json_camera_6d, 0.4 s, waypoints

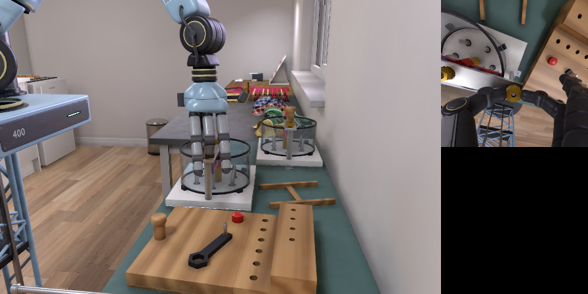R -32 20 844, 2 97 23, 14 22 -96, 23, tips 0 -26 157, 30 97 175, 0 20 159, -30 99 175. Camera 406, -1 -96 -29
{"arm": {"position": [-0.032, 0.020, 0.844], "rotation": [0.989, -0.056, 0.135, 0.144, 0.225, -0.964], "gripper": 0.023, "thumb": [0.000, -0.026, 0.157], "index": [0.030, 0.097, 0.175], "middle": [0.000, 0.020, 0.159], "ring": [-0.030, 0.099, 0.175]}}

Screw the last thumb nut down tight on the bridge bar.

{"arm": {"position": [-0.033, 0.021, 0.843], "rotation": [0.776, 0.175, -0.606, -0.630, 0.169, -0.758], "gripper": 0.024, "thumb": [0.000, -0.027, 0.157], "index": [0.030, 0.098, 0.175], "middle": [0.000, 0.022, 0.159], "ring": [-0.030, 0.100, 0.175]}}
